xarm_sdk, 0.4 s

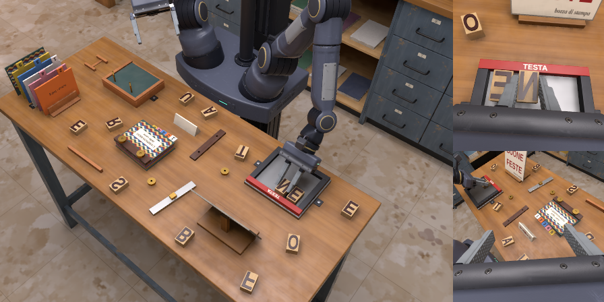R 328 -74 294, 41 66 -63, 80 -59 -10, 110. L 376 469 43, 69 -1 -72, -1 -100 0, 31. Base. Camera 1085 835 1143, -49 -41 -77, -64 77 0
right.set_servo_cartesian([328.1, -74.3, 294.0, -171.4, -50.3, 47.0])
right.set_gripper_position(850)
left.set_servo_cartesian([376.4, 469.3, 43.3, 179.9, -43.7, -0.5])
left.set_gripper_position(237)
base.move(0.0, 0.0, 0.0)

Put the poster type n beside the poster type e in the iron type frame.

right.set_servo_cartesian([328.0, -74.3, 294.0, -171.4, -50.2, 47.0])
left.set_servo_cartesian([376.0, 478.0, 37.8, 179.9, -43.8, -0.4])
left.set_gripper_position(353)
base.move(0.0, -0.1, 0.0)
